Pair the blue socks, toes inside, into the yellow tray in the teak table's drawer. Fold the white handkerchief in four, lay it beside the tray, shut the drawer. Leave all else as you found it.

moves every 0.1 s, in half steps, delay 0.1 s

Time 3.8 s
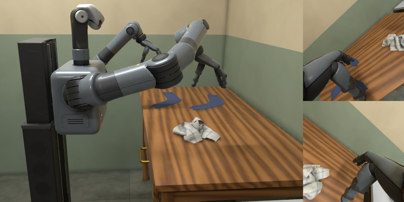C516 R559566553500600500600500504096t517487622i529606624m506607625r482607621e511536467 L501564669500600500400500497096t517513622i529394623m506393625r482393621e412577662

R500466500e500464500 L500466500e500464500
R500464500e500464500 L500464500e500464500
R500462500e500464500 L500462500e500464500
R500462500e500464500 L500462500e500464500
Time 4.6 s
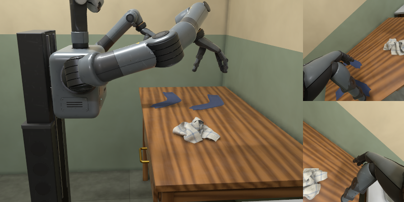C516 R559550553500600500600500504096t517487622i529606624m506607625r482607621e511520467 L501548669500600500400500497096t517513622i529394623m506393625r482393621e412561662

R500474500e501466498 L501474498e495468497
R500488500e501480498 L500488500e494482498
L500496500
hold
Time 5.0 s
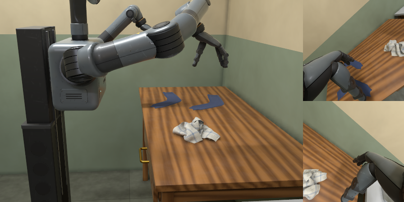C516 R559547553500600500600500504096t517487622i529606624m506607625r482607621e511515467 L501544669500600500400500497096t517513622i529394623m506393625r482393621e411557662

hold
hold
hold
R497498500502500501500
R495502504505500503500
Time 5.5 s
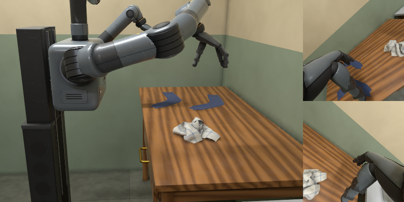C516 R559547553499600500600501504096t517487622i529606624m506607625r482607621e511515467 L501544669500600500400500497096t517513622i529394623m506393625r482393621e411557662

R489510509511500508500
R480514518518502513500
R472516522526502518500
R463516528534504524500
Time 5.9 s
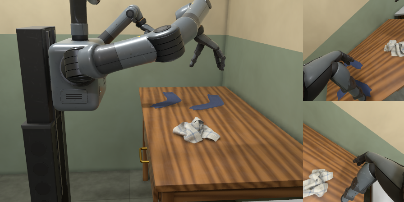C516 R554549558490598514599510504096t517487622i529606623m506607625r482607621e511520465 L501544669500600500400500497096t517513622i529394623m506393625r482393621e411557662

R455512532540506530500
R449506535545508537500e500540478
R445498533551512543500e496544471
R444484532555516551500e495554469
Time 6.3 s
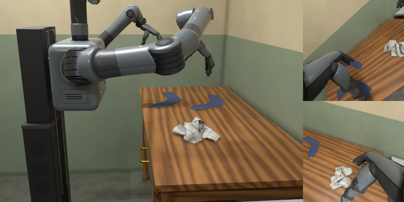C516 R543550566467582547594535505096t517487622i529606623m506607625r482607621e512529460 L501544669500600500400500497096t517513622i529394623m506393625r482393621e411557662

R443470526559518558500e491564464
R446454518562520565500e487570466
R453434508566522573500e481574465
R462414495572524582500e473574459
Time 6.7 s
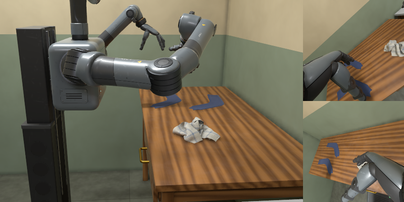C516 R530538572449529581568571517096t517487622i529606623m506607625r482607621e509544452 L501544669500600500400500497096t517513622i529394623m506393625r482393621e411556662

R477398481576524587500e465572456
R499390463576524587500e459570457
R523390443575524592500e456568462
R548404421576526597500e449566462
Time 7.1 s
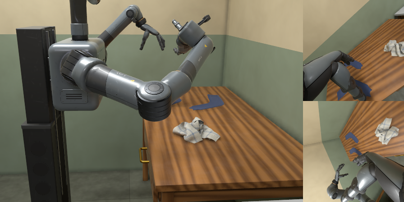C516 R530512564473451583520581554096t517487622i529606623m506607625r482607621e500558443 L501544669500600500400500497096t517513622i529394623m506393625r482393621e411557662

R573428399573528605500e441562459
R592462382570526610500e437558461
R604500372566526615500e432556465
R604546372562526617500e428550467
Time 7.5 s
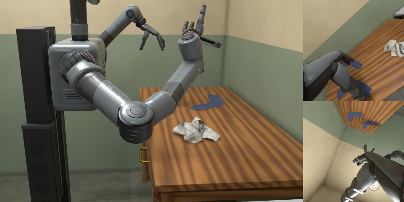C516 R552501538545423546481542589096t517487622i529606623m506607625r482607621e487570434 L501544669500600500400500497096t517513622i529394623m506393625r482393621e411557662

R592588379557526618500
R575630389550526620500
R549656398547524618500e422532475
R522678403545526617500e417530479
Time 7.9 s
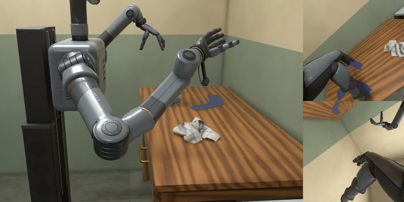C516 R571530511598482511487485598096t517487622i529606623m506607625r482607621e470577427 L501544669500600500400500497096t517513622i529394623m506393625r482393621e411557662

R497678403541528609500e415528485
R482660393537530594500e416528490
R471640387534530580500e416528498
R464622387531530568500e420524503
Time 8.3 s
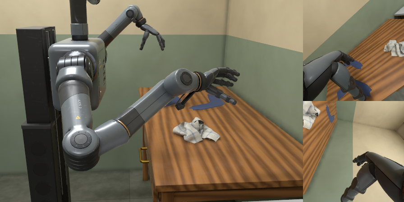C516 R567567488586551496527461588096t517487622i529606623m506607625r482607621e451583424 L501544669500600500400500497096t517513622i529394623m506393625r482393621e411557662

R454610392528530561500e421518505
R442600401526530557500e425514506
R436588414525526552500e429508507
R431576425521524547500e434502507
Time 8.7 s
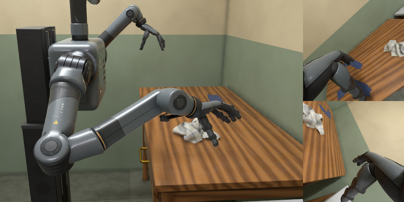C516 R554591466555583496561463570096t517487622i529606623m506607625r482607621e433586425 L501544669500600500400500497096t517513622i529394623m506393625r482393621e411557662

R431564435520522541500e438498508
R431554445518518537500e444494507
R436544453514516532500e452492506
R443534463512512528500e459492506
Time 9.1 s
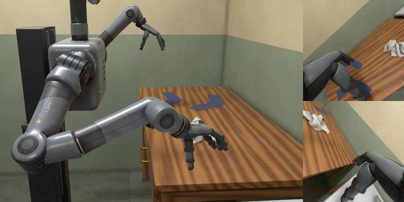C516 R538604453529596503579474555096t517487622i529606623m506607625r482607621e420585427 L501544669500600500400500497096t517513622i529394623m506393625r482393621e411557662

R452524471511510522500e468492504
R460518477507508517500
R471514485505506513500
R482508490
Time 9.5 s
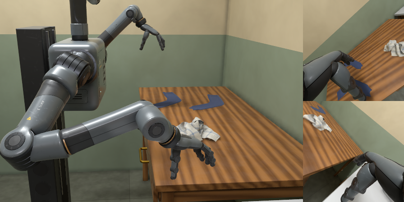C516 R528608449516598508585482549096t517487622i529606623m506607625r482607621e414584428 L501544669500600500400500497096t517513622i529394623m506393625r482393621e411557662

R492502494500502503500
hold
hold
hold
Le512510501
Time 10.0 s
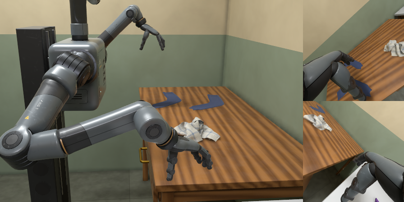C516 R527609448515599508586483548096t517487622i529606623m506607625r482607621e413583428 L501544669500600500400500497096t517513622i529394623m506393625r482393621e411557662

Le522526500
L500502500e532532500
Le534532500
L501500498e537530499
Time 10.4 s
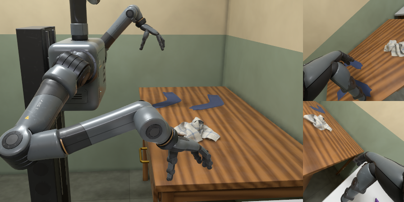C516 R527609448515599508586483548096t517487622i529606623m506607625r482607621e414583428 L501544669500600500400500497096t517513622i529394623m506393625r482393621e417563662

R500500500t500505501i500496501m500495500r500495500 L514508483500504500500t500496501i500504501m500505500r500505500e533526499
Rt500510502i499490501m500489500r501490500 L540526450500508500500t500490502i499510501m500511500r501511500e523516499
Rt500510501i499489501m500488500r501488500 L559538426500512500500t500489501i499511501m500512500r501512500
Rt500512501i499488500m500488500r501488500 L565542418500514500500t500488501i499512500m500512500r501512500
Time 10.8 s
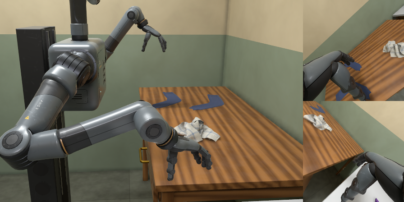C516 R527609448515599508586483548089t517494623i528599625m506600625r483600621e414584428 L507548662500600500400500501089t517507623i528401625m506400625r483401621e423566662

Rt500512500i499488500m500488500r501488500 L564542418498512499500t500497500i500501500m500501500r500505500
Rt500512500i499488500m500488500r501488500 L563542417500512497500t500487501i500507501m500503500r501506500
Rt500512500i499488500m500488500r501488500 L563542417500514497500t500497500i500503500m500504500r500503500
Rt500512500i499488500m500488500r501488500 L566542417500514497500t500493500m500503500
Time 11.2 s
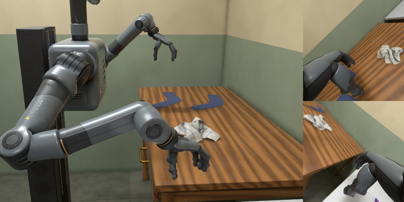C516 R527609448515599508586483548061t517508624i527584625m506585625r484585621e414584428 L521558643500600500401500511071t517496624i528409625m506406625r484410621e428563663

Rt500511500i499488500m500488500r501488500 L564544415500514497500t501484499i499509500m500506500
Rt500509500i499489500m500488500r501489500 L560542415498514499500t500502500i500499500m500501500e536460511
Rt500509500i499494500m500495500r500495500 L553542410498514499500t500504500i500499500m500502500e542452510
Rt500502500i500496500m500496500r500496500 L548544407500514497500e543452508
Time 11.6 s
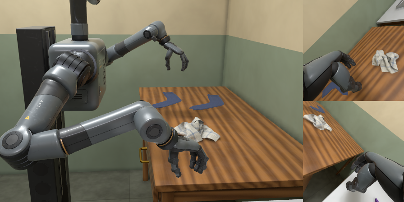C516 R527609448515599508586483548034t517520624i526570625m506571625r485571621e414583428 L534567625500600500402500521059t517488624i527414625m506412625r484411621e436554666

Rt500503500m500498500 L542544402498514496500e552458502
Ri500498500 L537544399498514496500e561482496
Rt500507498i500496499m500497499 L528544397500514497500e572520487
Rt500502500i500500499m500499500 L521544397498514499500e575542479
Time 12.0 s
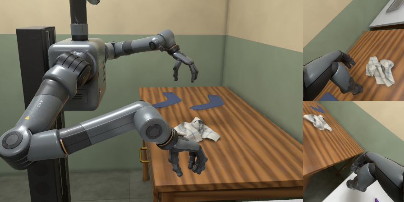C516 R527609448515599508586483548028t517523624i525567625m506568625r485569621e413583428 L542577604501600500405501531066t517494624i527412625m506412625r484411621e451550665

Ri500501500 L513544394497514498500
L506542394498514496500
Rm500501500 L497542393500512497500
L490540393500512500500
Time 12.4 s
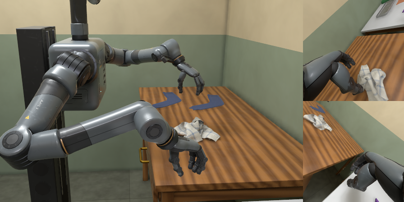C516 R527609448515599508586483548026t517525624i525568625m506568625r485569621e414583428 L544587581502600499409502541066t517494624i527412625m506412625r484411621e466562658

L486540395498514499500
L486538398498512499500
L483538398498512499500
L482538397498512499500
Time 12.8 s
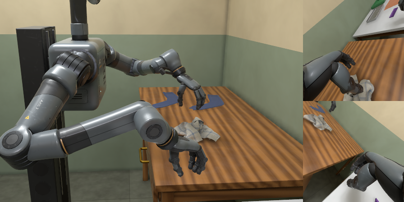C516 R527609448515599508586483548026t517525624i525568625m506568625r485569621e413583428 L542596557502600499413502550066t517494624i527412625m506412625r484411621e479572645

L485532416500510500500
L493516458
hold
L498500503498500499500
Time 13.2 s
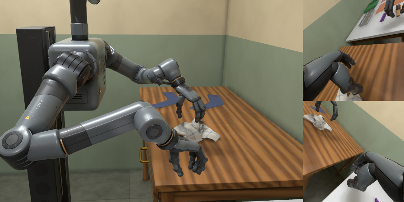C516 R527609448515599508586483548026t517525624i525568625m506568625r485569621e413583428 L539601543502600499416502555066t517494624i527412625m506412625r484411621e484576638

hold
hold
E493502
E470508
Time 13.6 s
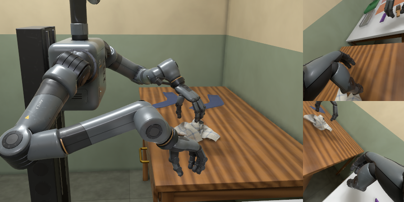C516 R527609448515599508586483548026t517525624i525568625m506568625r485569621e414583428 L539601543502600499416503554066t517494624i527412625m506412625r484411621e483576638

E438516
E410524
E396527
E404525
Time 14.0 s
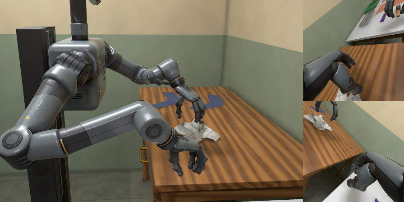C516 R527609448515599508586483548026t517525624i525568625m506568625r485569621e414583428 L539601544502600499416503554066t517494624i527412625m506412625r484411621e483576638

E431518
hold
hold
hold
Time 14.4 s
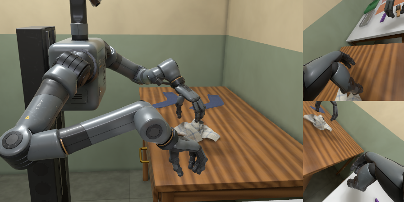C516 R527609448515599508586483548026t517525624i525568625m506568625r485569621e414583428 L539601543502600499416503554066t517494624i527412625m506412625r484411621e483576638

hold
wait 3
B500500502
B500500507
B500500514
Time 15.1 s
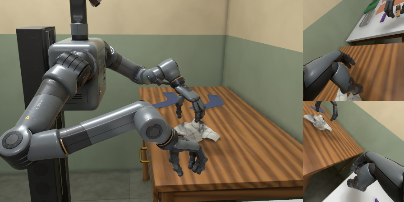C516 R528609448515598508586483548026t517525624i525568625m506568625r485569621e414583428 L539601544502600499416503554066t517494624i527412625m506412625r484411621e483576639

B500500522
R502500502 B500500528
L500500502 B500500534
B500500540
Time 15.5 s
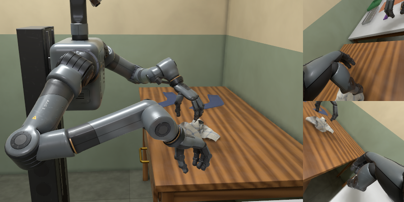C516 R534609456515598509582483554026t517525624i525568625m506568625r485569621e423583428 L538601552502600499412503548066t517494624i527412625m506412625r484411621e474576644

L500500502 B500500546
R500498502 B500500551
B500500556
R500500502 B500500561
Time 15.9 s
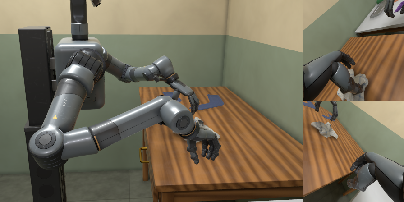C516 R545609474513598511574483565026t517525624i525568625m506568625r485569621e440583430 L535601570503600499406503535066t517494624i527412625m506412625r484411621e457576651

B500500565
L499498502 B500500569
B500500573
B500500577
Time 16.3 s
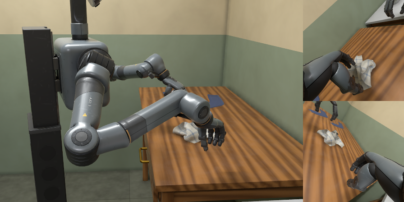C516 R555609501510599514559483579026t517525624i525568625m506568625r485569621e462583437 L526601593503600500401503515066t517494624i527412625m506412625r484411621e432576657

B500500580
R499498502 B500500581
B500500582
B500500583
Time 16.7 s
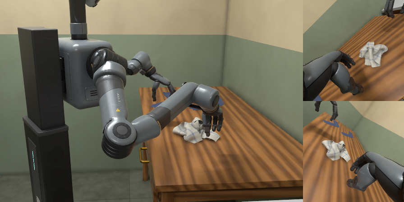C516 R560609535507599516538483591026t517525624i525568625m506568625r485569621e486583451 L509601617503600500400503491066t517494624i527412625m506412625r484411621e403576656

R500500500 B500500584
B500500584
B500500583
B500500581
